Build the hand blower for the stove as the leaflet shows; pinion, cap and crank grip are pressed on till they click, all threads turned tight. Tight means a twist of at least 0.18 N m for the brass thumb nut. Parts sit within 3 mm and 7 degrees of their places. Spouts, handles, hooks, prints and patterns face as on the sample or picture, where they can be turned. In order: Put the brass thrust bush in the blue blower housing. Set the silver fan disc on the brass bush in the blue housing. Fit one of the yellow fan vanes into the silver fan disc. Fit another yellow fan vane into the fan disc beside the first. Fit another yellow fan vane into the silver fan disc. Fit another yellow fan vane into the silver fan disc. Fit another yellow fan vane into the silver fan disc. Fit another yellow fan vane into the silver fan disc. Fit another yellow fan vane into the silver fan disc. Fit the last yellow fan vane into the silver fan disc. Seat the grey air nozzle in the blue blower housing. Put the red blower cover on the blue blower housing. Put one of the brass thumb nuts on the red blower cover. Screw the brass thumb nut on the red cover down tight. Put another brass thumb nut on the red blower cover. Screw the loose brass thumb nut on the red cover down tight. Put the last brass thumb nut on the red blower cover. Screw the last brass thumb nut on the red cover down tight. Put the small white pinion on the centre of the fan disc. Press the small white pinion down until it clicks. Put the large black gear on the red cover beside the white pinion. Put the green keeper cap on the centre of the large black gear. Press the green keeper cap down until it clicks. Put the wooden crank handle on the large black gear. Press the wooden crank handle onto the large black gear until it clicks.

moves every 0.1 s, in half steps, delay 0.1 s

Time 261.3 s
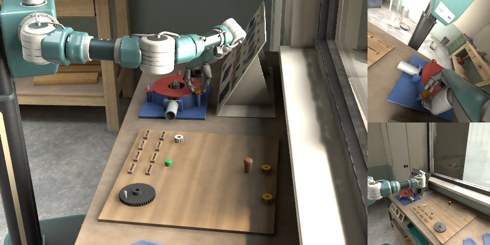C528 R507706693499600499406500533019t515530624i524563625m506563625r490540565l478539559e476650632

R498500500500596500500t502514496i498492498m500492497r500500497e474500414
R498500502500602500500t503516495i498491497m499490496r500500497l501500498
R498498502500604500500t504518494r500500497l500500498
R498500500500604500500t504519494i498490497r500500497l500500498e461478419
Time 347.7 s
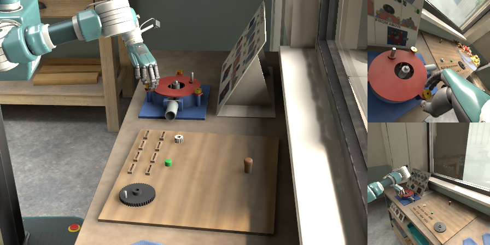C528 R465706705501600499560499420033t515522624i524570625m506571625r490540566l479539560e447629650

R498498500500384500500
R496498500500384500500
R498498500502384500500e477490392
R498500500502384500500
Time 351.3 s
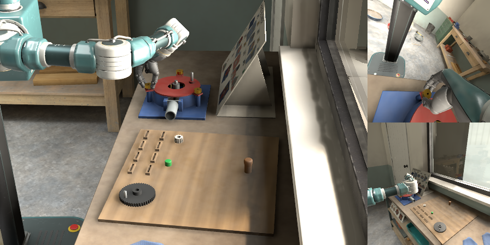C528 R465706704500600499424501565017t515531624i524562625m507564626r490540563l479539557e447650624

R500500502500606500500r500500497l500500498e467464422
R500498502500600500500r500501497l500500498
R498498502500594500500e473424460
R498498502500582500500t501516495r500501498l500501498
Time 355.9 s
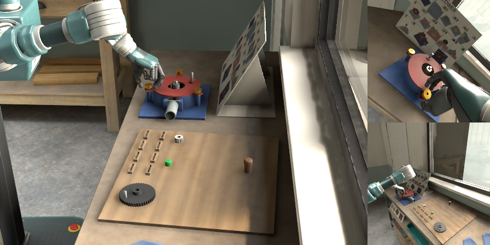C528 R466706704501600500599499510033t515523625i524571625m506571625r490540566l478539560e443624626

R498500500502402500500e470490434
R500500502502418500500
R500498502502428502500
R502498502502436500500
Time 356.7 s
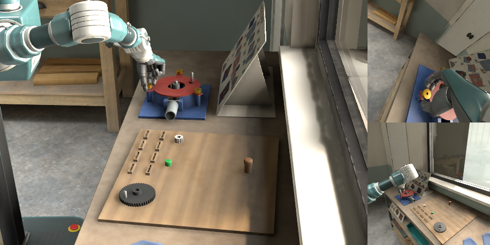C528 R466706704501600501534499594033t515523625i524571625m506571625r490540566l478539560e436621611

R498500500500430498500e515630479
R498500502500418498500e518630503
R498500502500406500500
R498500502500394500500
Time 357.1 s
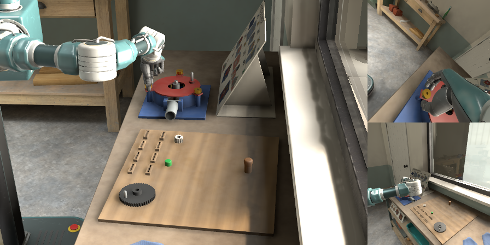C528 R466706704500600501488499599033t515523625i524571625m506571625r490540566l478539560e440646606

R500498504502384498500e534530587
R498500504502382498500
R498500504500382498500e530498610
R498500502498382498500t500501500i500499500m501499500e526482616
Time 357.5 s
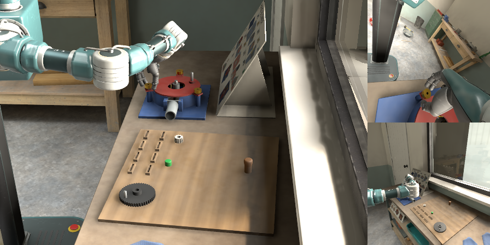C528 R466706704499600502422498563033t515523625i524571625m506571625r490540566l478539560e446655622

R500498502498396498500t500506500i500495500m501495500
R500498502498420498500m500495500
R500498500498450498500t500506500i500494500m500495500e503488544
R500498500498478498500t500505500i500494500m500495500
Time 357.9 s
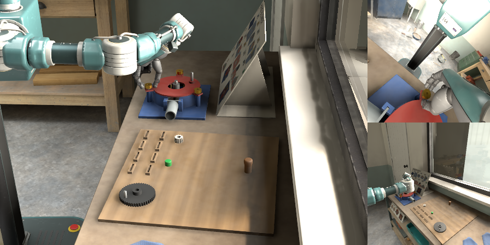C528 R465706704498600501400498496025t515527625i524567626m507567625r490540566l478539560e450653640

R498500500498494498500t500505500i500494500m500495500
Rt500500499i499499500m500494500
Rt501506498i499497499m500498499
R500500502498520498500t502514496i499494498m500496498r500500498l501500498
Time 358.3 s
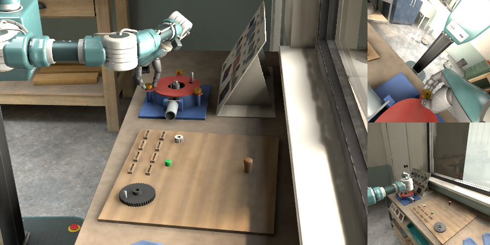C528 R465706704499600500401499486020t515529625i524563626m506563626r490540566l478539560e450652643

R500500502498548496500t502518495i499492497m499494496r500500497
R498500500500576498500t502513497i499493498m499495498l501500497e493504433
R496500500500594498500m500495498r500500497
R498500500500604500500t502514496i498492498m500494498r500500497l501500497
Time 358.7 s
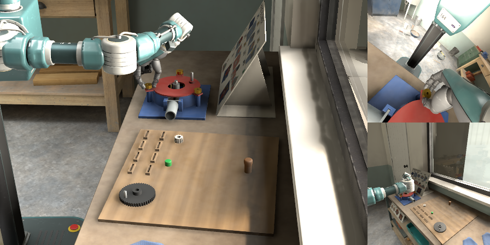C528 R466706704500600499401500516017t514531624i524563626m506563625r490540563l479539558e449652636

R498500500500606500500t502516495i498491497m500493497e475500402
R498500500500608500500t503517495i498490497m500492497r500501497l500500498
R498500502500608500500l500500498e470476414
R498500502500602500500r500501497l500500498
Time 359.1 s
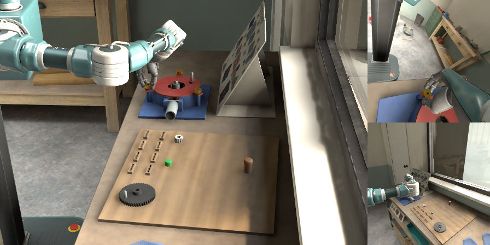C528 R466706704501600499437501578017t514531624i524563626m506563625r490540560l479539555e445652617

R498498502500596500500l500501498e472444446
R498498502500588500500e476430464
R498498502500578500500r500501499l500501499
R498498502500570500500e488428501
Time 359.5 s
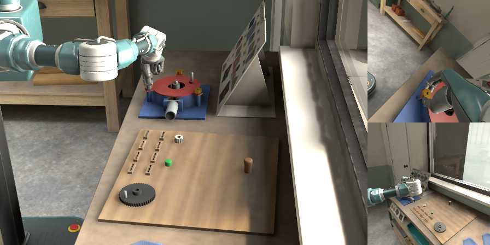C528 R466706704500600499501501600017t514531624i524563626m506563625r490541557l478540552e439641606

R498498502500566500500e492448505
R496500502498568500500r500501499l500501499e500496502
R498500502498572500500e506530496
R498498502500578500500
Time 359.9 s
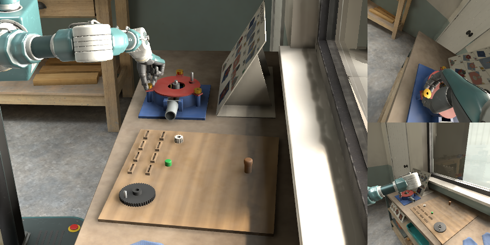C528 R465706704500600499547501588017t514531624i524563626m506563625r490542556l478541552e437632606

R498500502500588500500
R500500504498600500500
R500498504498606500500e535506579
R500500504498608500500
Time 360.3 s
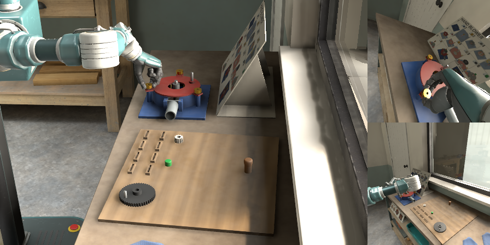C528 R465706704500600500589500546017t514531624i524563626m506563625r490543556l478542551e441637612

R500500502498610500500e531506598
R500500502498610502500
R500500502498608502500e520520594
R498500502498608502500e510492593
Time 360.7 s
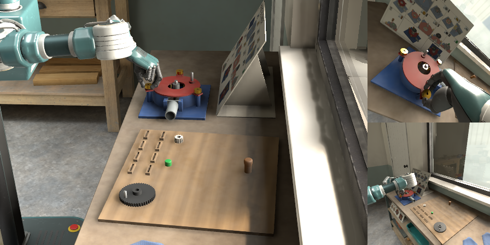C528 R465706704500600501596500472017t514530625i524563626m506562625r490543556l478542551e448639630

R498500502498608502500e500456594
R498500502498606502500t503514496i499493498m500495498e492446586
R500498502498588502500t501505499i500498499m500498499
R500498502498564502500t500499500i500501500m500501500
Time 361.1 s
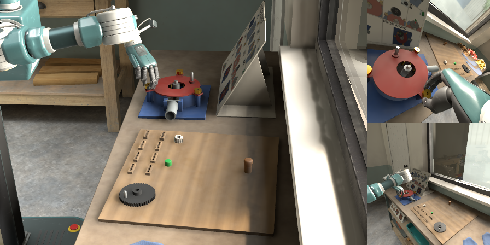C528 R466706704500600501552501415017t514530625i524563625m506562625r490543556l478542551e448633648

R498500502500536502500t501499500i500501500m500501500
Rt501498500i500502500m500501500
Rt501498500i500503500m500502500
Rt501495500i500506500m500505500r500499502l500499501
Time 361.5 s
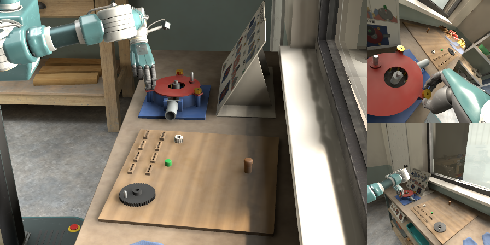C528 R466706704500600500524500403022t513528625i525564626m507565625r490543556l478542551e448634652

Rt501495500i499506500m500506500r500497503
Rr500498506l501498505
Rt501499500l501499504
Rr500500503l501498504
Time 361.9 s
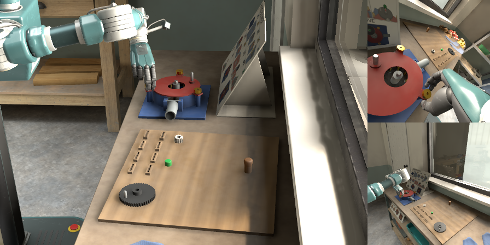C528 R466706704500600500524500403033t514523625i524571625m507570625r490540559l478540553e448634652

Rr500500502l501499503
Rr500500502
Rr500500502l500500502
Rr500500502
R500498500r500500502
R500498500498484498500l500501501
